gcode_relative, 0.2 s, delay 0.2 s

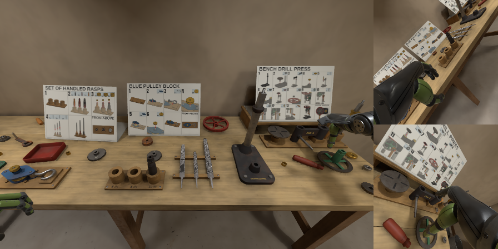R 583 -598 161, 23 -24 -94, 90 -32 30, 96, tips 15 -12 123, 24 104 125, 6 106 125, -10 40 67, -21 39 60. L 271 423 141, 23 -12 -97, -84 48 -26, 47, tips 15 -16 124, 23 -78 125, 7 -78 125, -10 -40 66, -21 -39 60. Base. Camera 108 -2 542, 82 -1 -57, -2 -100 0

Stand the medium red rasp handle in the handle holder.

T1 G91 G1 X-10.3 Y2.2 Z-4.3 A3.7 B3.7 C-3.6 S96.0
T2 G91 G1 X0.0 Y0.0 Z0.0 A0.0 B0.0 C0.0 S47.0
